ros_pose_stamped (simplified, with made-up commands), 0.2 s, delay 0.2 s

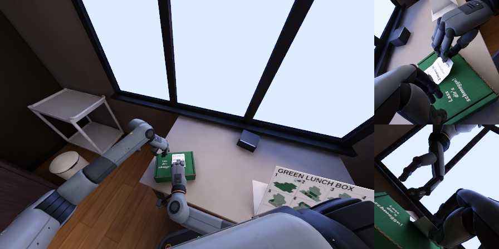R 441 -49 902, 68 -25 -69, 70 -7 71, 0, tips 17 38 123, 24 53 124, 6 51 124, -13 49 120. L 525 39 925, 3 22 -98, 13 97 22, 21, tips 17 -28 123, 25 -65 124, 6 -66 125, -14 -65 121. Base. Head -14 46. Camera 128 -20 1548, 67 -17 -72, -25 -97 0
right_pose: {position: {x: 0.4412, y: -0.0491, z: 0.9022}, orientation: {x: 0.705, y: 0.591, z: 0.197, w: 0.340}}
right_gripper: {position: 0.0000}
right_thumb: {thumb_x: 0.0166, thumb_y: 0.0380, thumb_z: 0.1232}
right_index: {index_x: 0.0240, index_y: 0.0526, index_z: 0.1243}
right_middle: {middle_x: 0.0056, middle_y: 0.0515, middle_z: 0.1238}
right_ring: {ring_x: -0.0128, ring_y: 0.0493, ring_z: 0.1205}
left_pose: {position: {x: 0.5249, y: 0.0390, z: 0.9248}, orientation: {x: 0.066, y: 0.992, z: 0.109, w: 0.009}}
left_gripper: {position: 0.0205}
left_thumb: {thumb_x: 0.0168, thumb_y: -0.0284, thumb_z: 0.1235}
left_index: {index_x: 0.0252, index_y: -0.0650, index_z: 0.1245}
left_middle: {middle_x: 0.0056, middle_y: -0.0658, middle_z: 0.1247}
left_ring: {ring_x: -0.0142, ring_y: -0.0655, ring_z: 0.1207}
base: {forward: 0.0000, left: 0.0000, turn_left: 0.000}
head: {pan: -0.251, tilt: 0.801}

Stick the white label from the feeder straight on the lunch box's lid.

right_pose: {position: {x: 0.4359, y: -0.0481, z: 0.8882}, orientation: {x: 0.705, y: 0.592, z: 0.196, w: 0.339}}
right_thumb: {thumb_x: 0.0167, thumb_y: 0.0421, thumb_z: 0.1220}
right_index: {index_x: 0.0240, index_y: 0.0502, index_z: 0.1234}
right_middle: {middle_x: 0.0056, middle_y: 0.0494, middle_z: 0.1228}
right_ring: {ring_x: -0.0131, ring_y: 0.0496, ring_z: 0.1208}
left_pose: {position: {x: 0.5178, y: 0.0257, z: 0.9196}, orientation: {x: 0.066, y: 0.992, z: 0.108, w: 0.010}}
left_gripper: {position: 0.0207}
left_thumb: {thumb_x: 0.0172, thumb_y: -0.0285, thumb_z: 0.1239}
left_index: {index_x: 0.0250, index_y: -0.0650, index_z: 0.1245}
left_middle: {middle_x: 0.0056, middle_y: -0.0654, middle_z: 0.1239}
left_ring: {ring_x: -0.0145, ring_y: -0.0662, ring_z: 0.1208}
